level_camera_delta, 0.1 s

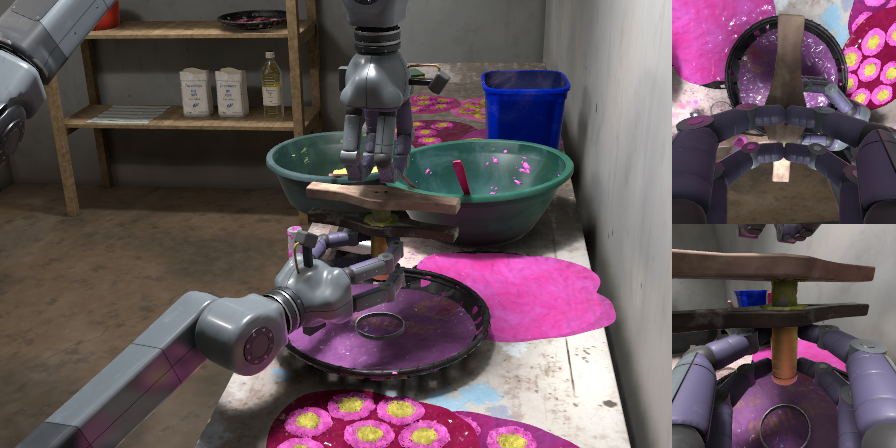R 41 500 1074, 67 -6 74, 74 0 -67, 24, tips 22 -21 175, 22 23 175, -22 22 175, -22 -22 175. L 45 393 1078, 0 100 1, -32 1 -95, 0, tips 22 9 155, 22 -7 155, -22 -8 155, -22 8 155. Camera 1380, -2 39 92, 100 4 0

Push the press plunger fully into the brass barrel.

R500499500500500500485t500529485i500459479m500461480r500540479 L500516500499500500500t500498499i500502499m500502499r500498499
